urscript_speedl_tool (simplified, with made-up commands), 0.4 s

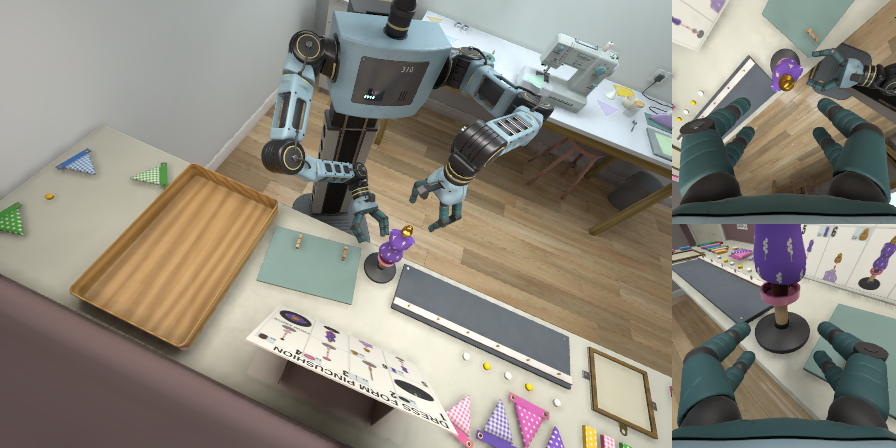R 271 861 489, 34 34 -88, -94 2 -35, 69, tips 19 -43 131, 19 43 131, -19 43 131, -19 -43 131. L 326 571 406, 0 100 0, -43 0 91, 69, tips 19 43 131, 19 -43 131, -19 -43 131, -19 43 131. Base. Camera 937, 14 85 51, 99 -16 0

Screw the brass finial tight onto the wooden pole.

right: speedl(in_tool([-0.003, -0.001, 0.000, 0.00, 0.00, 0.00]), a=5)
right: rq_move(96)
right: set_thumb([0.000, 0.000, 0.000])
right: set_index([0.000, 0.000, 0.000])
right: set_middle([0.000, 0.000, 0.000])
right: set_ring([0.000, 0.000, 0.000])
left: speedl(in_tool([-0.001, 0.006, -0.002, 0.00, 0.00, 0.00]), a=5)
left: rq_move(96)
left: set_thumb([0.000, 0.000, 0.000])
left: set_index([0.000, 0.000, 0.000])
left: set_middle([0.000, 0.000, 0.000])
left: set_ring([0.000, 0.000, 0.000])
set_base([0.000, 0.000, 0.000])
